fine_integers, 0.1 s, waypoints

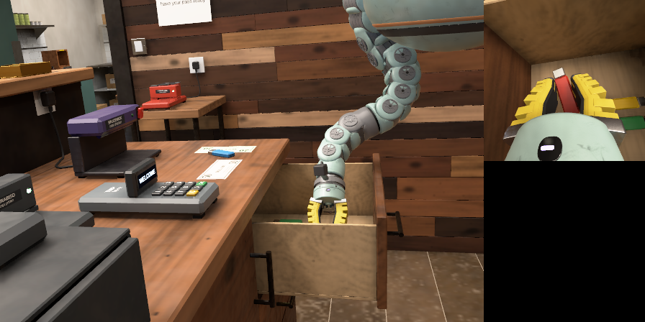R 84 267 91, -52 54 -66, 71 70 1, 21. Camera -639 874 513, 84 -48 -26, -51 -86 -8
8410,26690,9072,-8895,-21532,-4167,2106

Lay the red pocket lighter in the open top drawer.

8456,26780,7973,-8901,-21533,-4164,512
